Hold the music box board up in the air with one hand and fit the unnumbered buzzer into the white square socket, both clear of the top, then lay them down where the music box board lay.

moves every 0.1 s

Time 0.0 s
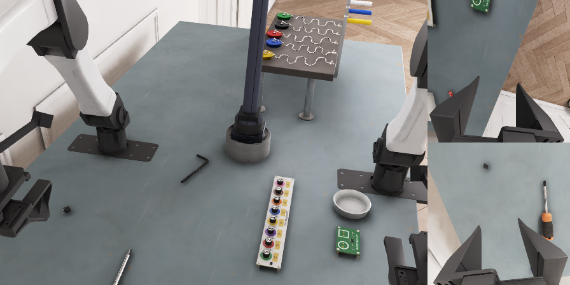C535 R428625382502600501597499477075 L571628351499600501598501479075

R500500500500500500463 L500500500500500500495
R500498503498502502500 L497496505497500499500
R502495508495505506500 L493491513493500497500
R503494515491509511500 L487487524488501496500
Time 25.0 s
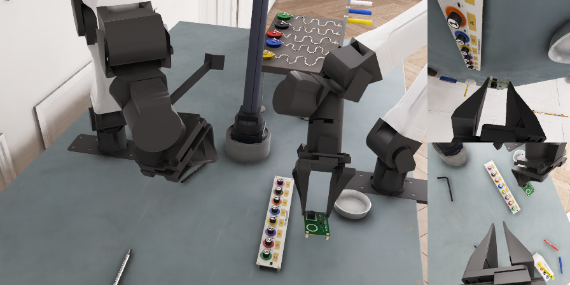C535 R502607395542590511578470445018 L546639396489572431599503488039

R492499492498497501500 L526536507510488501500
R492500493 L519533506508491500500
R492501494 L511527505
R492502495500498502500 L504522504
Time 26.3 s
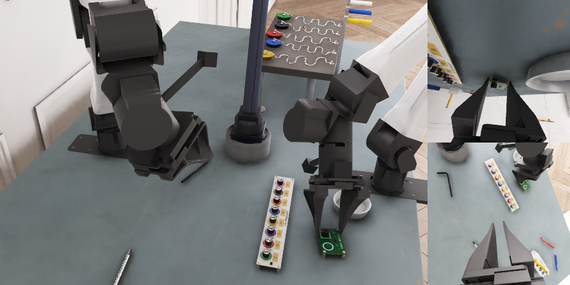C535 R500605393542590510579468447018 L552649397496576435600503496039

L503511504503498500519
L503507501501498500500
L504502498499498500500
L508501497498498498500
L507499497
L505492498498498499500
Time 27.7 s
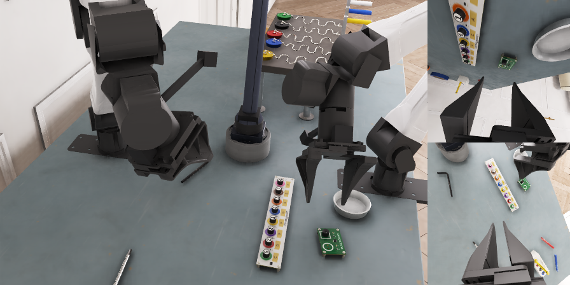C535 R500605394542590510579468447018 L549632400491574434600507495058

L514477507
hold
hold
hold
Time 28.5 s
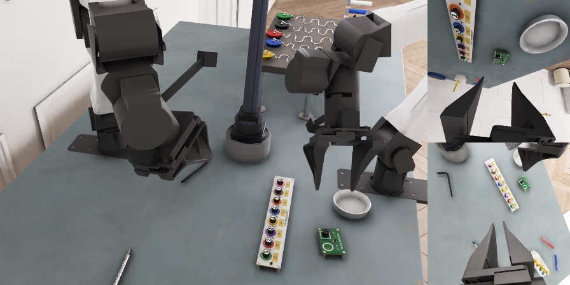C535 R500605393542590510579468447018 L553628402495575434600503497058

hold
hold
hold
hold
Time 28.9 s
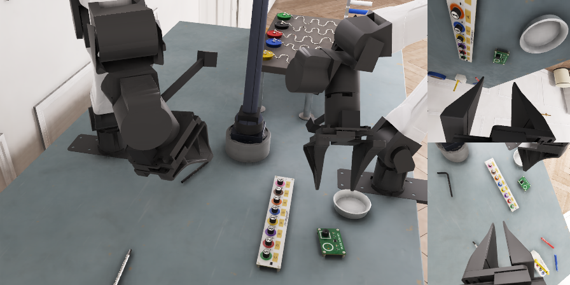C535 R500605393542590510579468447018 L553628402495575434600504497058

hold
hold
hold
hold
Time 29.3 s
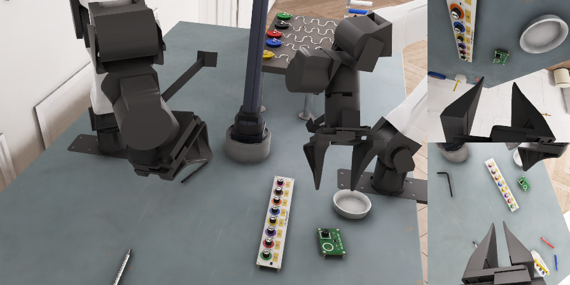C535 R500605393542590510579468447018 L553628402495575434600504497058

done
